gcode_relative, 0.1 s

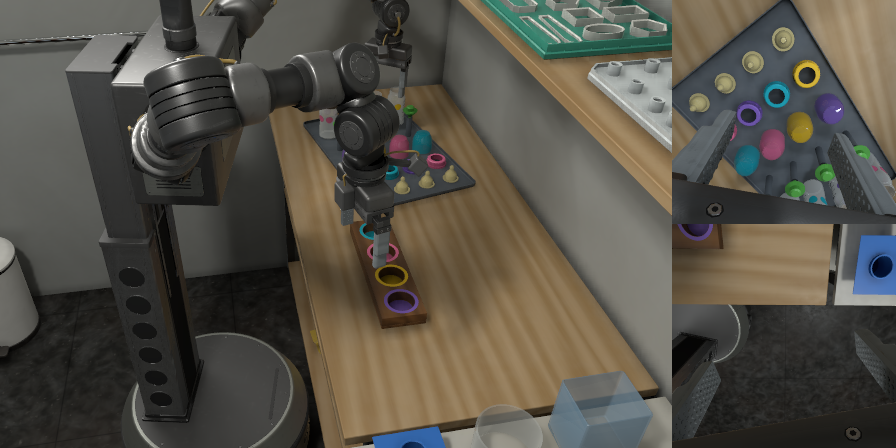R 420 -409 1178, 0 0 -100, 45 -90 0, 110. L 477 311 1098, -1 -1 -100, -91 40 0, 76. Base. Camera 406 -1261 1855, -3 80 -61, 100 4 1

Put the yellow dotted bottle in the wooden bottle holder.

T2 G91 G1 X3.3 Y23.0 Z-8.7 A0.0 B0.2 C5.7 S76.0
